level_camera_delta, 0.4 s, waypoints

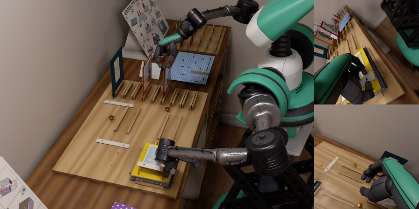R 33 845 1405, -10 94 -32, -96 0 27, 15, tips 15 32 124, 24 61 125, 7 62 126, -10 40 66, -21 39 60. L 43 1050 1013, -15 99 4, -30 -1 -95, 9, tips 18 -30 108, 18 -62 108, 6 -45 63, -10 -42 56, -22 -41 51. Base. Camera 1923, 0 60 80, 100 0 0

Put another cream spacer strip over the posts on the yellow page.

R500500500500500500501t500500500i500500500m500500500r500500500l500500500 L486490491502498505491t501484491i503516491m500501501r500500500l501501501 B500500500
